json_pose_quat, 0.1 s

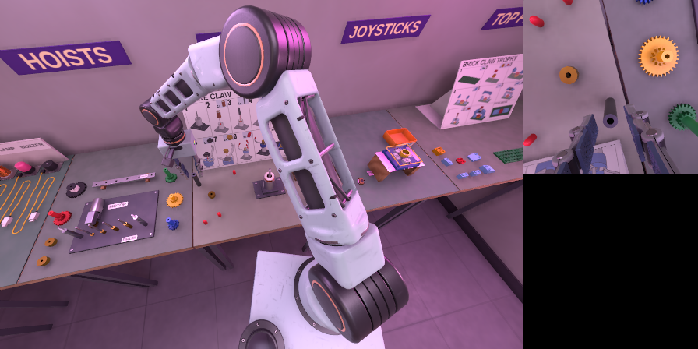R 366 444 937, 0 0 -100, -32 95 0, 38. Camera -9 143 1520, 56 6 -83, 11 -99 0
{"arm": {"position": [0.366, 0.444, 0.937], "rotation": [0.001, -0.160, 0.987, 0.002], "gripper": 0.038}}

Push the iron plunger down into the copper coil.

{"arm": {"gripper": 0.008}}
